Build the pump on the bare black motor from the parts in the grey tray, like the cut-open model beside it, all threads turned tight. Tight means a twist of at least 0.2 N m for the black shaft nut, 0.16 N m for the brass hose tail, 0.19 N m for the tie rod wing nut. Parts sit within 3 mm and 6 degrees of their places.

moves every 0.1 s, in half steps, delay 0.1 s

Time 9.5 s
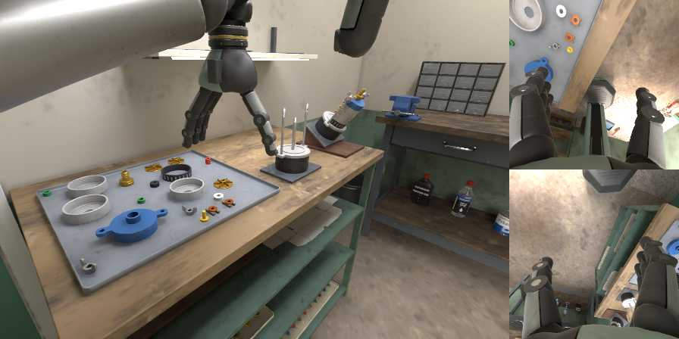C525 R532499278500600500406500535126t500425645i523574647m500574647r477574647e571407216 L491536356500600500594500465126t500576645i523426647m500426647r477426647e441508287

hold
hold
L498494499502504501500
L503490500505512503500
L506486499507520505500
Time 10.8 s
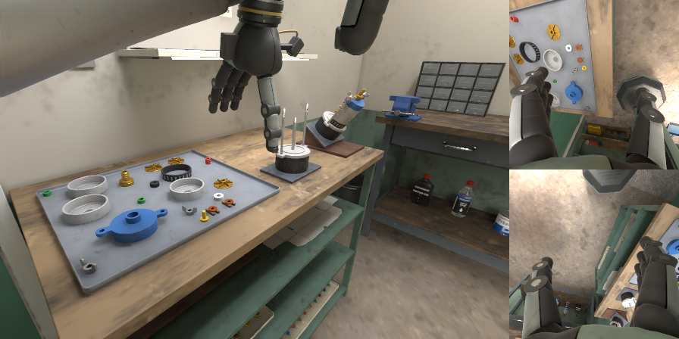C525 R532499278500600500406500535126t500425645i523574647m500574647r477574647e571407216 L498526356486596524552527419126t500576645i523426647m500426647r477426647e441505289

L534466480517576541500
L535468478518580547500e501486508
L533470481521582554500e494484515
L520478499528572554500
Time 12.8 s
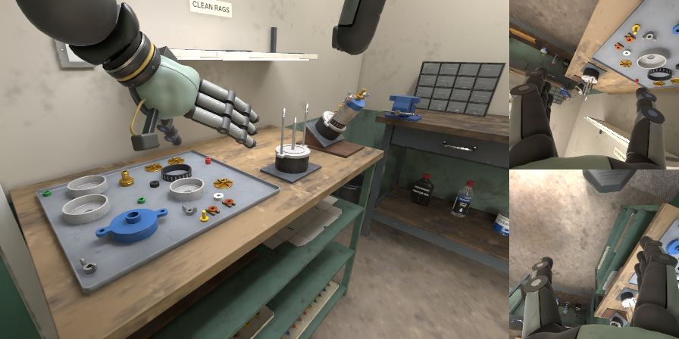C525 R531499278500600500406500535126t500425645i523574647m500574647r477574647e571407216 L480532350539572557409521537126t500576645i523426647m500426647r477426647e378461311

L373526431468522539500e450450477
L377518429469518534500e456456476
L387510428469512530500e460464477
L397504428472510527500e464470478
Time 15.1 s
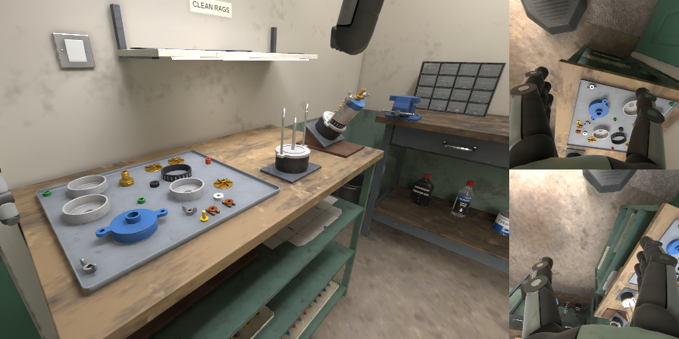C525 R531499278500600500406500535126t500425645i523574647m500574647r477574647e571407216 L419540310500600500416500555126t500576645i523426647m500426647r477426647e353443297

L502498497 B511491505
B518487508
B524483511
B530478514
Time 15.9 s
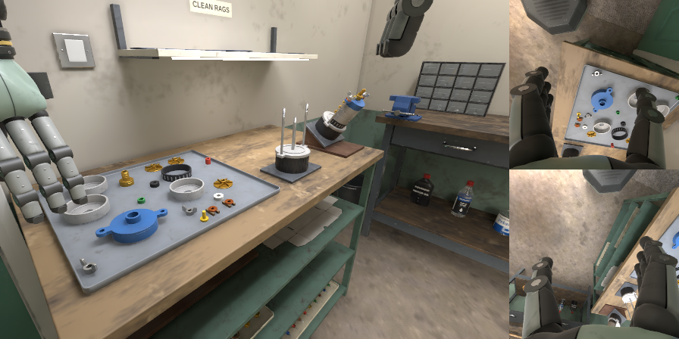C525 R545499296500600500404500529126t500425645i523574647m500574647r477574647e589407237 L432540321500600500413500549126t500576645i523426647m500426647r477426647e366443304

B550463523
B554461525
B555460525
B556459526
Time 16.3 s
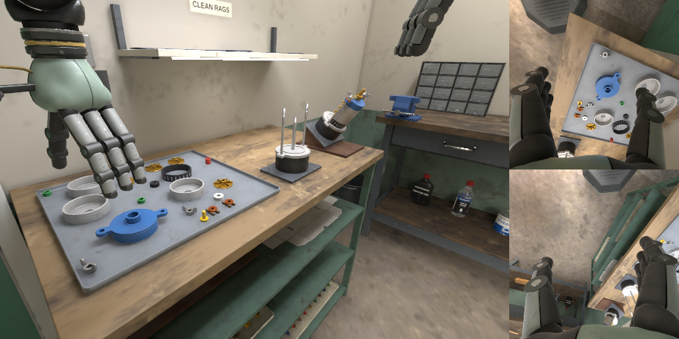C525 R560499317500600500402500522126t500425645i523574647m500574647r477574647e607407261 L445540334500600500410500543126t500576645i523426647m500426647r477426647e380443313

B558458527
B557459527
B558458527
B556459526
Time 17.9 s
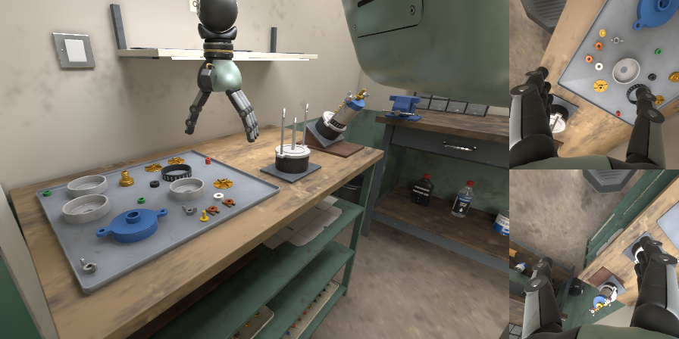C525 R599499401500600500400500497126t500425645i523574647m500574647r477574647e659407358 L483540389500600500402500519126t500576645i523426647m500426647r477426647e426443352

hold
hold
Li500498499r500498499
Li500490495r500490495
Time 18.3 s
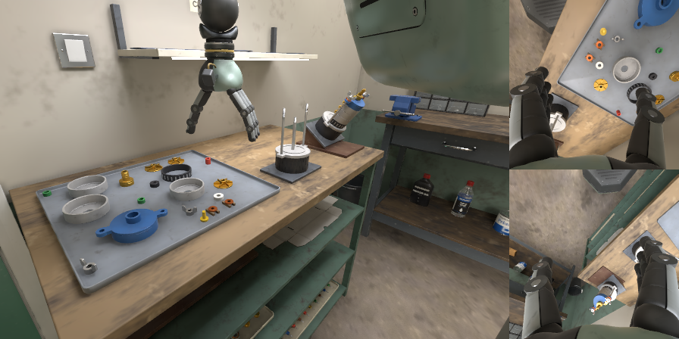C525 R599498401500600500400500497126t500425645i523574647m500574647r477574647e659407359 L483540389500600500402500519126t500576645i523426647m500426647r477426647e426443352

Li500486493r500486493
Li500480489r500480489
Li500484491r500484491
Li500487491r500487491
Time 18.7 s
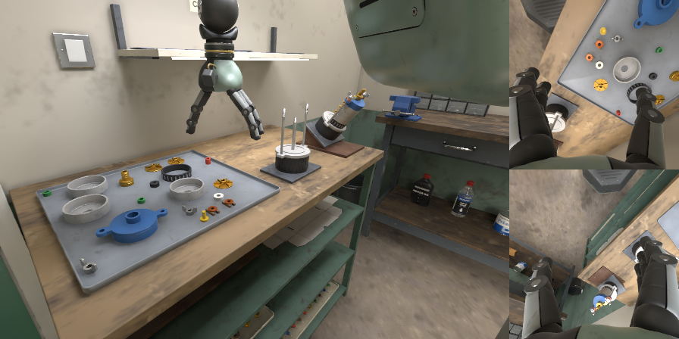C525 R599499402500600500400500497126t500425645i523574647m500574647r477574647e659407359 L483540390500600500402500519126t500576645i523413640m500426647r477413640e426443352

Li500491492r500491492
hold
hold
L501500498t500496500m500504500
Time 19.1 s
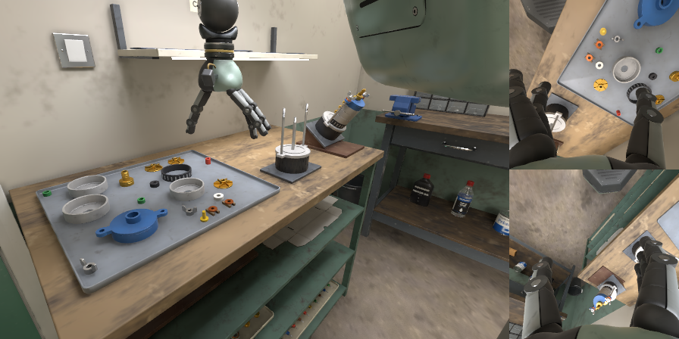C525 R599499401500600500400500497126t500425645i523574647m500574647r477574647e659407359 L483540389500600500402500519126t500576645i523400631m500426647r477400631e426443352

L501504498500496500500t500493500m500507500
L498510499500494500500t500490500m500510500
L497514500500492500500t500489500m500511500
L497520500500488500500t500490500m500511500
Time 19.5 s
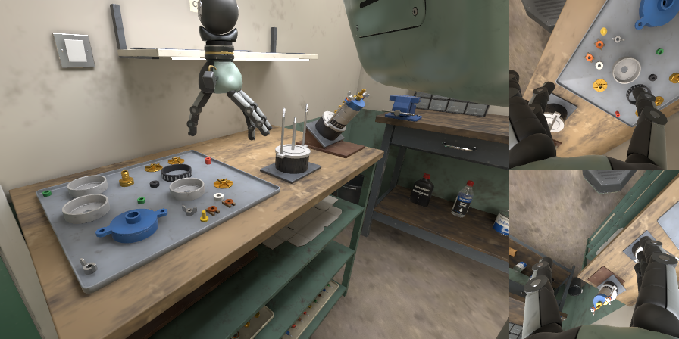C525 R599499401500600500400500497126t500425645i523574647m500574647r477574647e659407359 L483541390500600500401500517119t500569645i523398629m500433647r477398629e426443353

L497526500500484500500t500492500m500511500
L496534502502480501500t500494500m500511500
L495540504502478501500t500495500m500511500
L494542505500476500500t500494499m500511500
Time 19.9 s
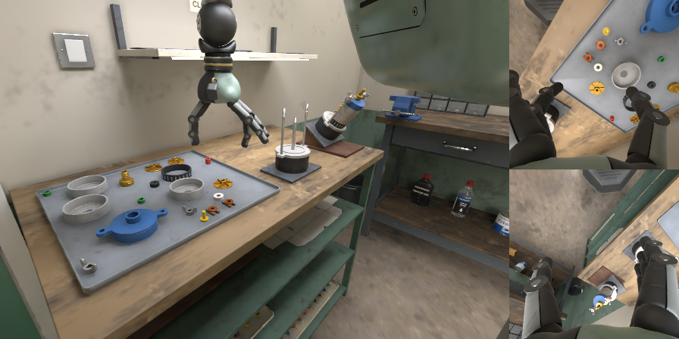C525 R599499401500600500400500497126t500425645i523574647m500574647r477574647e659407359 L482547390500600500400500505096t500559646i523398629m500446647r477398629e426447354

L492544504500476500500t500493499m500511500
L492546504501474498500t500492499m500512500
L493546503501474498500t500491500m500512500e504520508
L493544503502476501500t500491500m500512500e505524511
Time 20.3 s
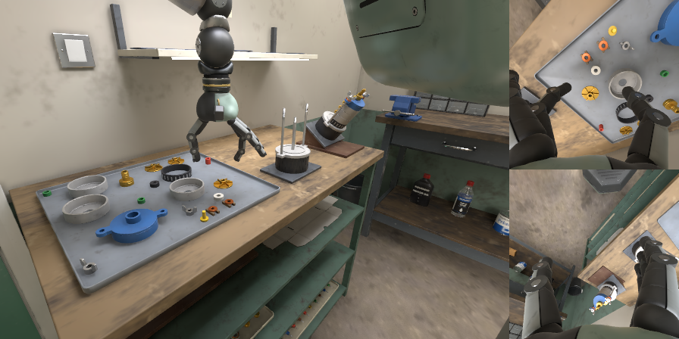C525 R599499401500600500400500497126t500425645i523574647m500574647r477574647e659407359 L481557392500600500401500487076t500553645i523398629m500459647r477398629e427452356

L495540504502480501500t500491500m500511500e503538507
Re497500505 L498538503500486500500t500491500m500505500
L498536499500490500500t500491500m500505500e503526507
L500528500503494500500t500490500
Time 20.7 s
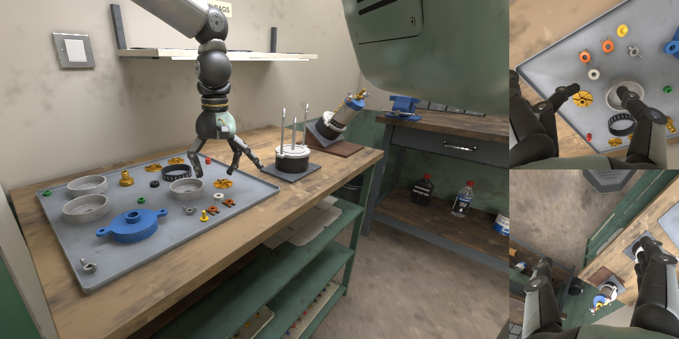C525 R599499401500600500400500497126t500425645i523574647m500574647r477574647e659408359 L479567393500600499404500471055t500543645i523398629m500471647r477398629e427458357

L500528497500496500500t500489500
L501520498500498500500t500496500
L501516498t500491498i500501501m500515495r500501501
L501510498t500498500i500499500m500500499r500499500
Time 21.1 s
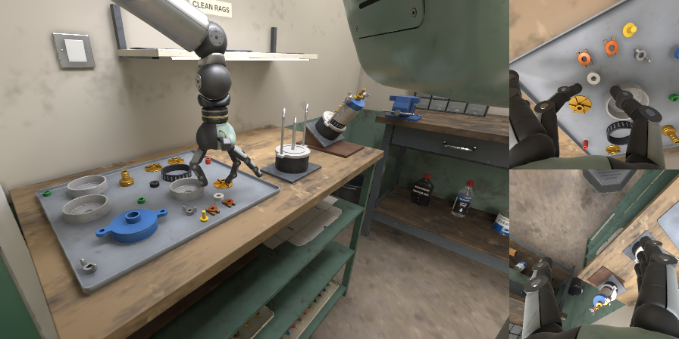C525 R599499401500600500400500497126t500425645i523574647m500574647r477574647e659407359 L479573393500600500405500468042t500533645i523398629m500474647r477398629e428462358

Lt500495500m500498500
hold
L500498497i500501501r500501501
hold
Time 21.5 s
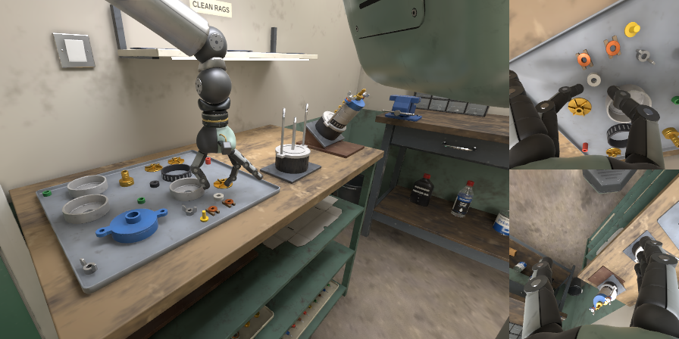C525 R599499401500600500400500497126t500425645i523574647m500574647r477574647e659407359 L479575393500600500405500468036t500529645i523396628m500475646r477396628e428463358

L501510498
L503530500
L503538500
L502532497
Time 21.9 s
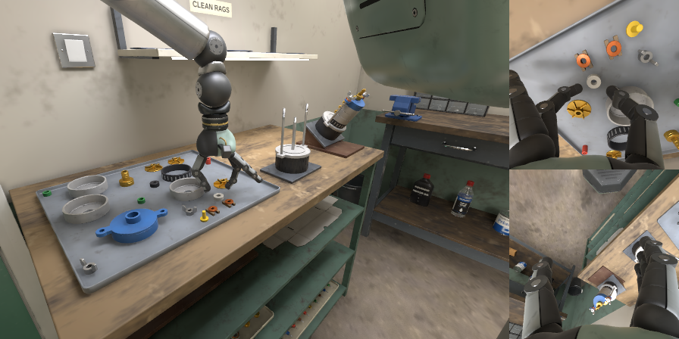C525 R599499401500600500400500497126t500425645i523574647m500574647r477574647e659407359 L479578394500600500405500468036t500528645i523397629m500474646r477397629e429464359

L502520497
hold
hold
hold
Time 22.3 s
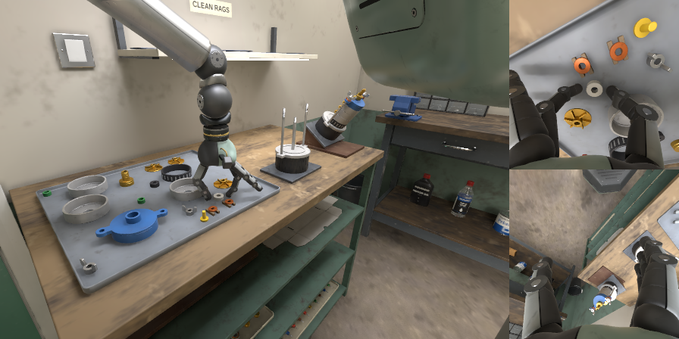C525 R599499401500600500400500497126t500425645i523574647m500574647r477574647e659407359 L479583393500600500405500468036t500528645i523397629m500474646r477397629e430467360

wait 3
L498500499m500499501
hold
hold
L500500500
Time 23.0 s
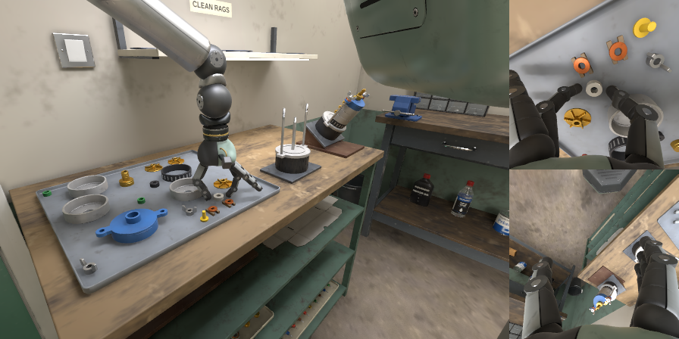C525 R599499401500600500400500497126t500425645i523574647m500574647r477574647e659407359 L479583393500600500405500468036t500528645i523397629m500474647r477397629e430467360

hold
Lt500498500m500502500
Lt500494500m500506500
Lt500491500m500509500
Lt500495500m500505500
Lt500496499i500502501m500507498r500502501
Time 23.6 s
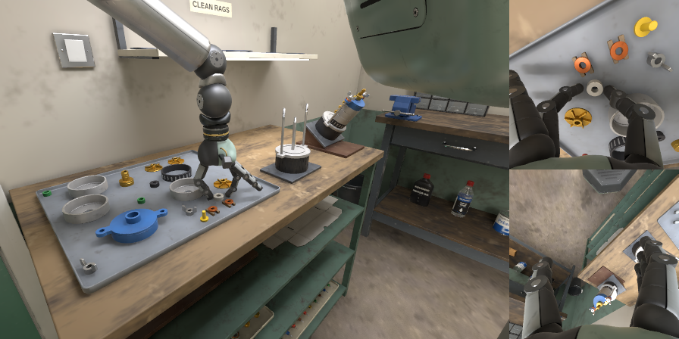C525 R599499401500600500400500497126t500425645i523574647m500574647r477574647e659407359 L479583394500600500405500468028t500522645i523397629m500477647r477397629e430467360

Lt500495498i500505504m500510497r500505504
Li500506505r500506505
Li500506505r500506505
Lt500496499i500506505r500506505
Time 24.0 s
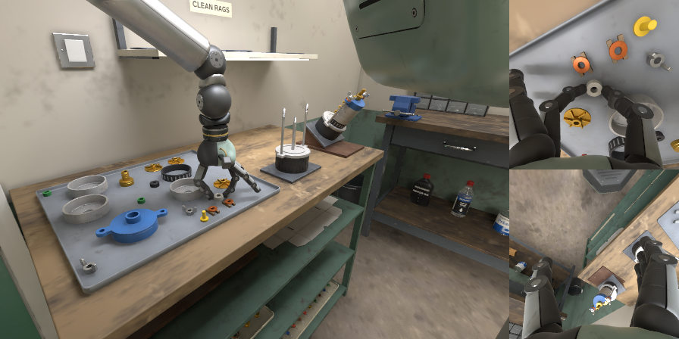C525 R599499401500600500400500497126t500425645i523574647m500574647r477574647e659407359 L479583394500600500405500468021t500520644i523402633m500482646r477402633e430467360

Li500506505r500506505
Li500507505r500507505
hold
Li500502501r500502501
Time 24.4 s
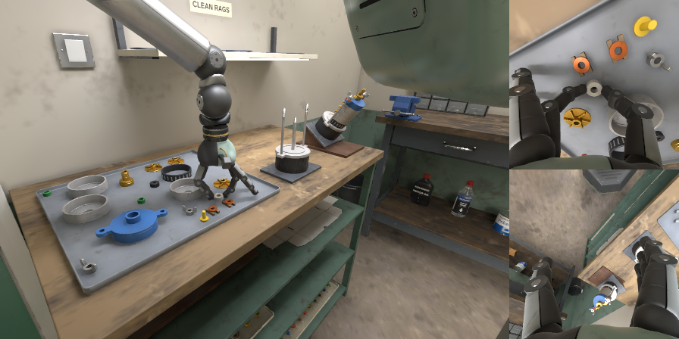C525 R599499401500600500400500497126t500425645i523574647m500574647r477574647e659407359 L479583394500600500405500468021t500520644i523409639m500482646r477409639e430467360

L501494498i500502501r500502501
L501476498
L503454500i500503502r500503502e493472495
L511424508500504500500e497458500
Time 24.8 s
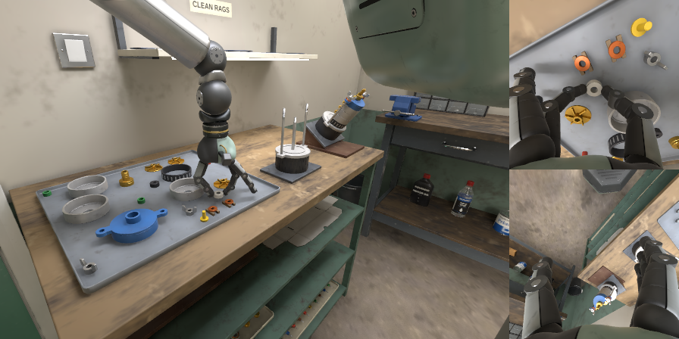C525 R599499402500600500400500497126t500425645i523574647m500574647r477574647e659407359 L479580394500600500405500468021t500520644i523412640m500482646r477412640e429466360

L527402521500510500500e506448509
L546400542500516500500
L562408558500520500500
L570414564499522502500
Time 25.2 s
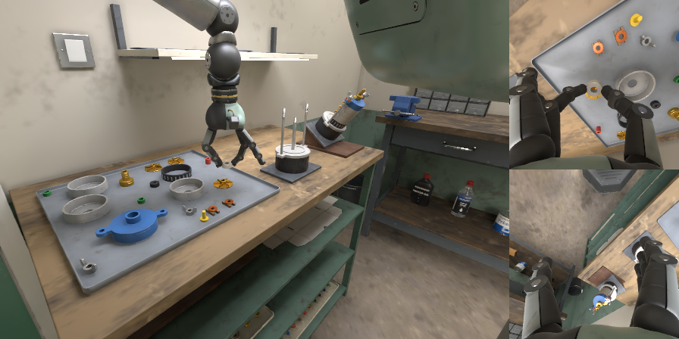C525 R599499401500600500400500497126t500425645i523574647m500574647r477574647e659407359 L486560400501600501403501477021t500520644i523414641m500482646r477414641e431456362

L571414566499524502500
L573414566500524500500e577438551
L570416564500524500500e584426544
L572418568500524500500e591436541
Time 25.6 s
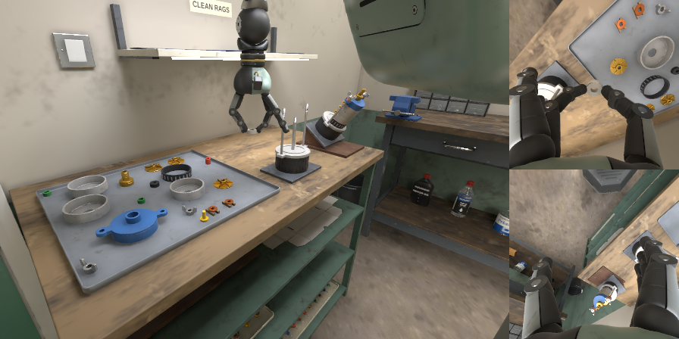C525 R599499402500600500400500497126t500425645i523574647m500574647r477574647e659407359 L502542415500600500400500495021t500520644i523414641m500482646r477414641e445445373

L577428571500522500500
L584452576500522500500
L588474581501520498500
L581502576503516500500
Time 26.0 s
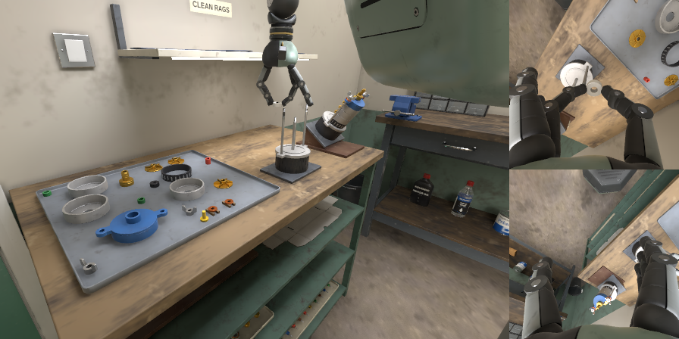C525 R599499401500600500400500497126t500425645i523574647m500574647r477574647e659407359 L520528431500600499401500512021t500520644i523414641m500482646r477414641e466435381

L569524565503512500500
L539546535502508501500
L510552510
L497534498
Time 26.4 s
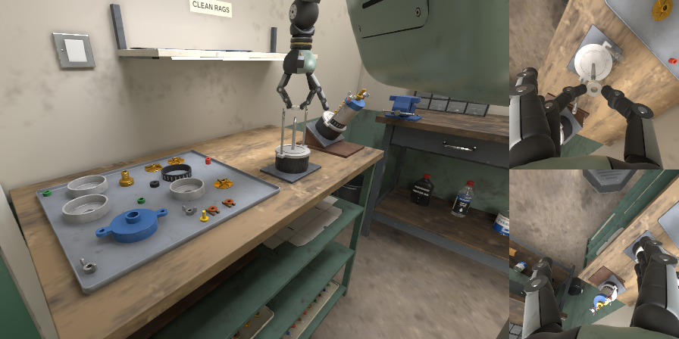C525 R600499402500600500400500497126t500425645i523574647m500574647r477574647e659407359 L533535443499600500402500520021t500520644i523414641m500482646r477414641e486439388

L493510495
hold
hold
hold
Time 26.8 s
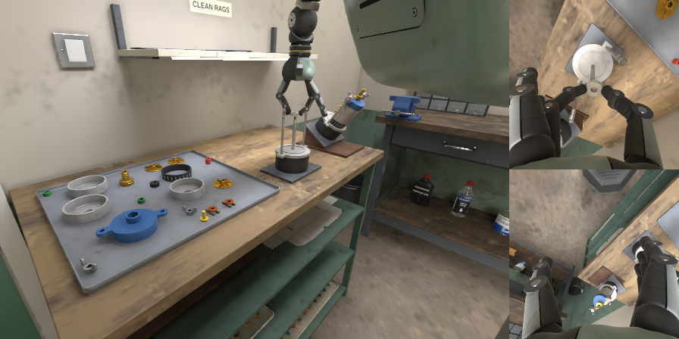C525 R599499401500600500400500497126t500425645i523574647m500574647r477574647e659407359 L532538443500600500402500520021t500520644i523414641m500482646r477414641e486442389

hold
hold
L495498497
hold
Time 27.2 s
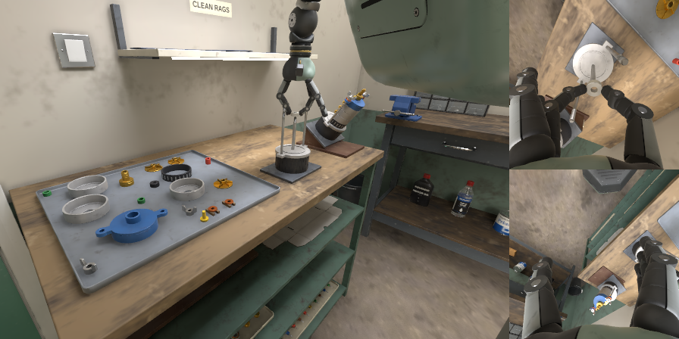C525 R599499401500600500400500497126t500425645i523574647m500574647r477574647e659407359 L532538443500600500402500520021t500520644i523414641m500482646r477414641e486442389

hold
hold
hold
L504498498
L505500496
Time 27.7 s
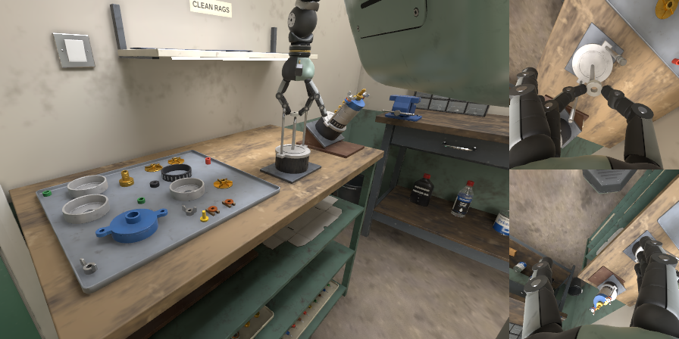C525 R599499401500600500400500497126t500425645i523574647m500574647r477574647e659407359 L532538443500600500402500520021t500520644i523414641m500482646r477414641e486442389

L503504495
L500506497
L500508497
L500510497
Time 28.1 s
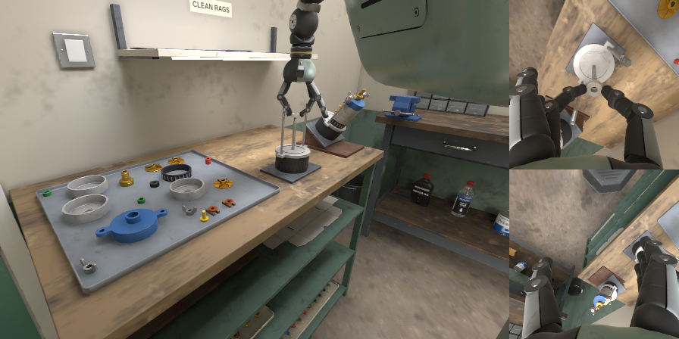C525 R599499401500600500400500497126t500425645i523574647m500574647r477574647e659407359 L533539443500600500402500520021t500520644i523414641m500482646r477414641e487443389

L500510497
L497508498
L497508498
L498508496
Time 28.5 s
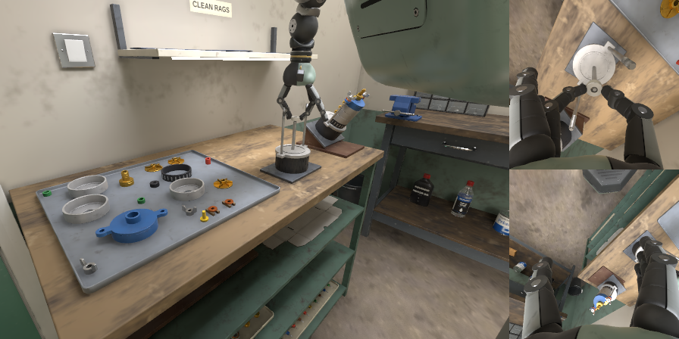C525 R599499401500600500400500497126t500425645i523574647m500574647r477574647e659407359 L533542443500600500402500520021t500520644i523414641m500482646r477414641e487444389

L500508497
L500508497e509502501
hold
hold
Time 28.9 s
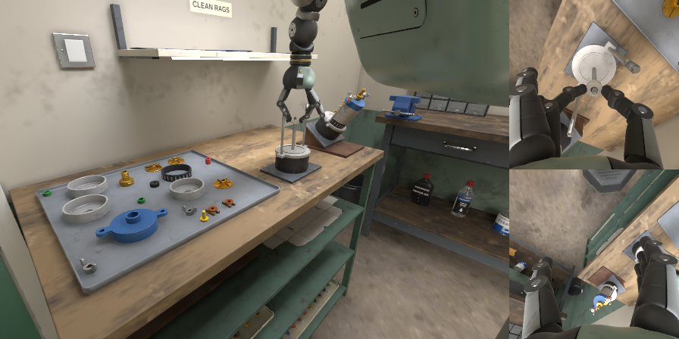C525 R599499401500600500400500497126t500425645i523574647m500574647r477574647e659407359 L533544443500600500402500520021t500520644i523414641m500482646r477414641e487445389

hold
L498514499
L498532499
L500550497
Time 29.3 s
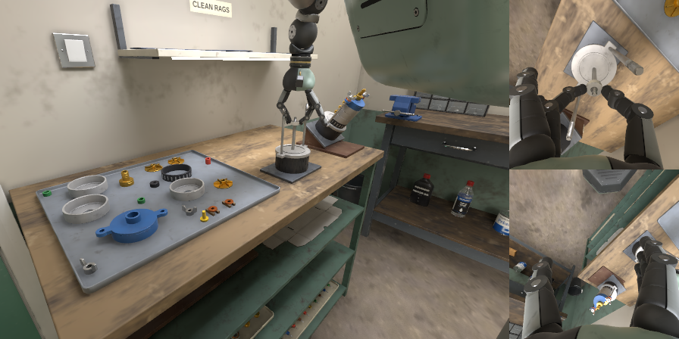C525 R599499401500600500400500497126t500425645i523574647m500574647r477574647e659407359 L533546443500600500402500520021t500520644i523414641m500482646r477414641e487445390

L500558497
L500560497
L500556497
L500542497
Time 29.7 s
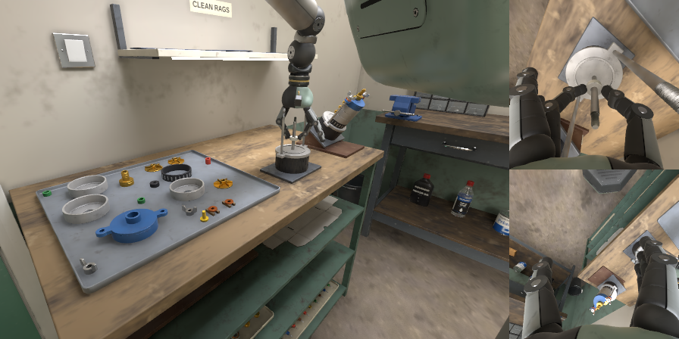C525 R599499401500600500400500497126t500425645i523574647m500574647r477574647e659407359 L533559443500600500402500520021t500520644i523414641m500482646r477414641e489453391

L500524497
L500510497
hold
L500498497
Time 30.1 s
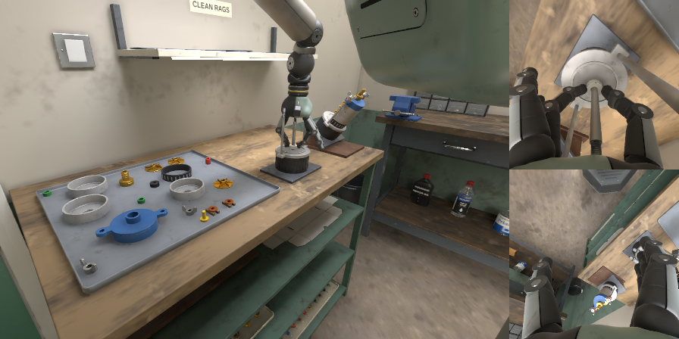C525 R599499401500600500400500497126t500425645i523574647m500574647r477574647e659407359 L533564443500600500402500520021t500520644i523414641m500482646r477414641e490458391

hold
Lm500504499
L500498497500498500500t500499500m500501500
L500498497500494500500t500501500m500499500
L500498497501494498500
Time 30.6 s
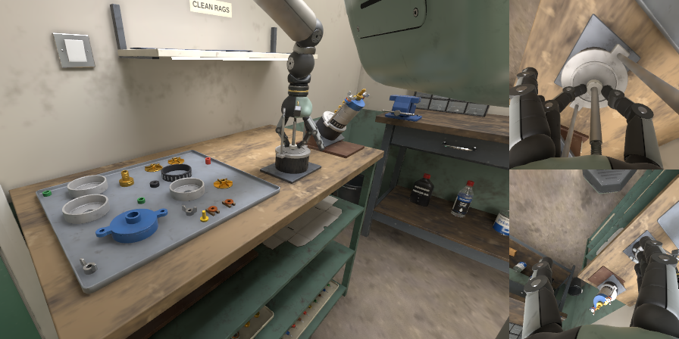C525 R599499401500600500400500497126t500425645i523574647m500574647r477574647e659407359 L533564443500600500402500519021t500520644i523414641m500482646r477414641e490458391

L500498497501496498500t500501500m500499500
L498498496500500500500t500501500m500499500
Lt500503500m500497500
L498492499500504500500i500499499m500497500r500499499
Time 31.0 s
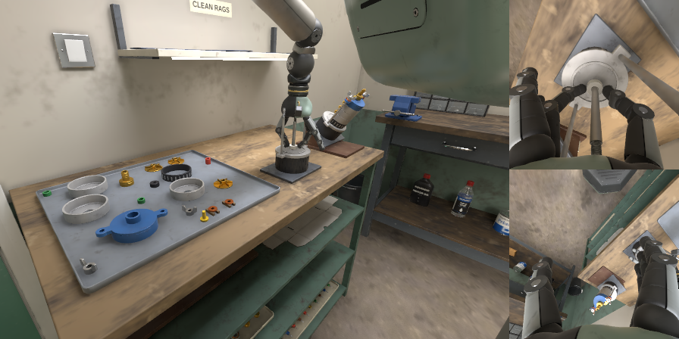C525 R599499401500600500400500497126t500425645i523574647m500574647r477574647e659407359 L533564443500600500401500517024t500522645i523414641m500481646r477414641e489458391

L498486499500506500500t500503500i500492494m500497500r500492494
L500474497i500489492m500497500r500489492
L498458496500502500500t500502500i500487491r500487491
L498428496i500490493r500490493e496452495
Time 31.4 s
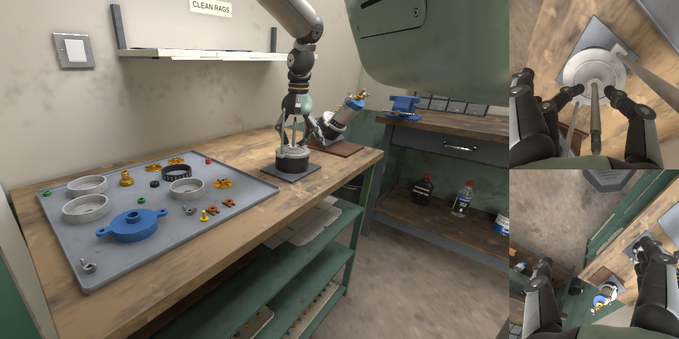C525 R599499401500600500400500497126t500425645i523574647m500574647r477574647e659407359 L533561443500600500402500520030t500525645i523408638m500477646r477408638e489456391

L497400498i500494495r500494495
L497384498i500497497r500497497
L492382497500498500500i500498498r500498498
L468402497503492502500i500496496r500496496
